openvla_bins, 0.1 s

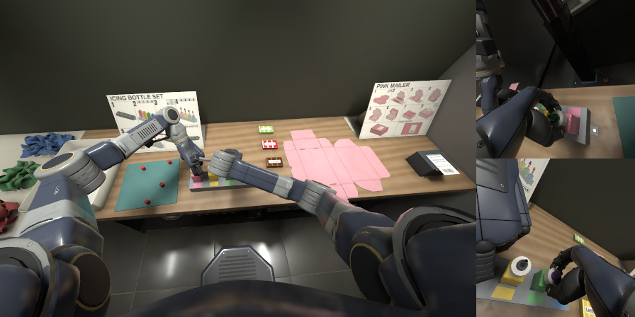R -40 39 692, 1 57 82, 17 -81 56, 27, tips 16 25 124, 24 68 125, 5 67 126, -10 43 56, -22 42 51. L -189 48 685, 0 58 82, -67 -60 43, 27, tips 15 -25 124, 24 -66 125, 6 -67 125, -10 -43 56, -22 -42 51. Base. Camera 710, 0 -57 -82

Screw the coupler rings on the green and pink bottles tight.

128 128 128 128 121 117 71 127 124 129 128 130 128 128 130 129 128 128 128 128 128 128 128 128 128 128 120 118 73 128 132 129 129 125 128 128 126 128 128 128 128 128 128 128 128 128 128
